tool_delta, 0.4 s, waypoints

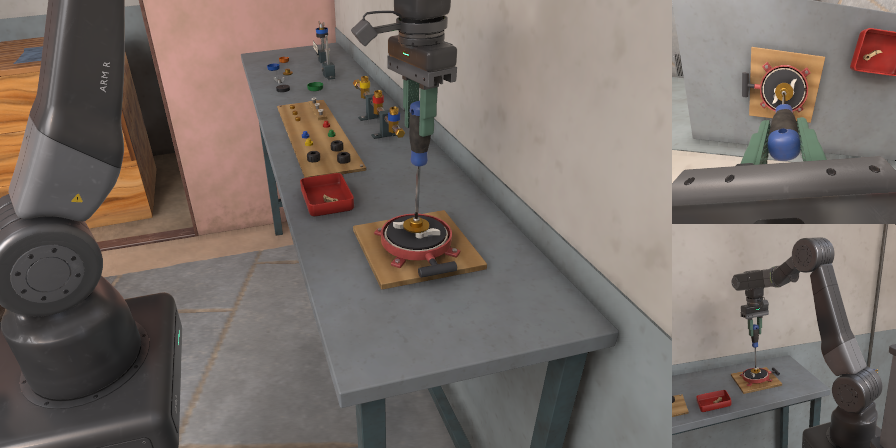R 107 309 763, 0 100 -1, -42 0 91, 31. Base. Camera 542, -3 53 84, 100 6 0

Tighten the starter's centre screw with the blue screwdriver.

R500500502500500564491 B500500500
